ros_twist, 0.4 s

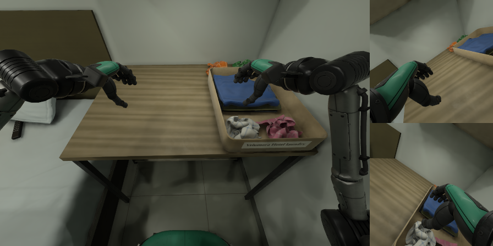R 511 -174 1009, 31 22 -93, 93 16 34, 64, tips 15 7 124, 21 86 125, 4 86 125, -13 87 122, -27 89 109. L 502 170 1008, 30 -23 -93, -93 16 -34, 64, tips 15 -8 124, 21 -86 125, 4 -86 125, -13 -87 122, -28 -89 109. Base. Head 0 40. Camera 149 1 1271, 66 0 -75, 0 -100 0

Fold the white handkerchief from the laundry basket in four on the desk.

right_twist: {linear: {x: 0.000, y: 0.000, z: 0.000}, angular: {x: 0.00, y: 0.00, z: 0.00}}
right_gripper: {position: 0.065}
right_thumb: {thumb_x: 0.000, thumb_y: 0.000, thumb_z: 0.000}
right_index: {index_x: 0.000, index_y: 0.000, index_z: 0.000}
right_middle: {middle_x: 0.000, middle_y: 0.000, middle_z: 0.000}
right_ring: {ring_x: 0.000, ring_y: 0.000, ring_z: 0.000}
right_little: {little_x: 0.000, little_y: 0.000, little_z: 0.000}
left_twist: {linear: {x: 0.000, y: 0.000, z: 0.000}, angular: {x: 0.00, y: 0.00, z: 0.00}}
left_gripper: {position: 0.064}
left_thumb: {thumb_x: 0.000, thumb_y: 0.000, thumb_z: 0.000}
left_index: {index_x: 0.000, index_y: 0.000, index_z: 0.000}
left_middle: {middle_x: 0.000, middle_y: 0.000, middle_z: 0.000}
left_ring: {ring_x: 0.000, ring_y: 0.000, ring_z: 0.000}
left_little: {little_x: 0.000, little_y: 0.000, little_z: 0.000}
cmd_vel: {linear: {x: 0.064, y: 0.007}, angular: {z: -0.001}}
head: {pan: 0.00, tilt: 0.00}
